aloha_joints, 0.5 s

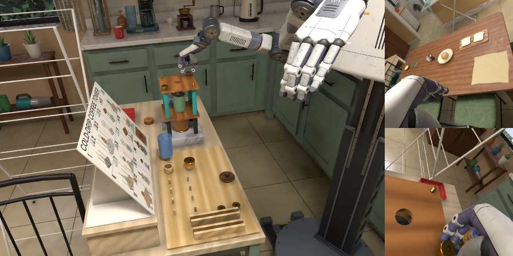R joints -38 33 63 113 32 -80 34, 220 -681 295, 1 0 -100, 41 -91 0, 17, tips 11 31 123, 24 62 125, 5 65 125, -10 40 59, -21 40 54. L joints 99 29 -74 108 67 -98 74, 540 57 562, 0 0 -100, -100 0 0, 96, tips 15 12 123, 21 -106 124, 4 -106 125, -13 -107 122, -28 -104 102. Torso joints 869. Base. Camera 999 305 773, -53 -67 -52, -76 64 -5
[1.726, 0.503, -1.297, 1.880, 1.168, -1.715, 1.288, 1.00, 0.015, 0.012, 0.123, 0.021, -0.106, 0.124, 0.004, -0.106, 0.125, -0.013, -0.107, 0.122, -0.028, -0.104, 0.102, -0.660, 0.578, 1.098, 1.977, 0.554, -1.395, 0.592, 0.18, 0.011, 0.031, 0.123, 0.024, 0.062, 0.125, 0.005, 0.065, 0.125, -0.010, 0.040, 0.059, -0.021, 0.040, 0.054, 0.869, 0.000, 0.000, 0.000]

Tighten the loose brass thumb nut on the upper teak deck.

[1.726, 0.503, -1.297, 1.884, 1.168, -1.716, 1.291, 1.00, 0.015, 0.012, 0.123, 0.021, -0.106, 0.124, 0.004, -0.106, 0.125, -0.013, -0.107, 0.122, -0.028, -0.104, 0.102, -0.614, 0.596, 1.049, 1.987, 0.426, -1.512, 0.789, 0.02, 0.021, 0.062, 0.109, 0.022, 0.047, 0.119, 0.005, 0.049, 0.118, -0.011, 0.042, 0.057, -0.021, 0.041, 0.051, 0.870, 0.000, 0.000, 0.000]
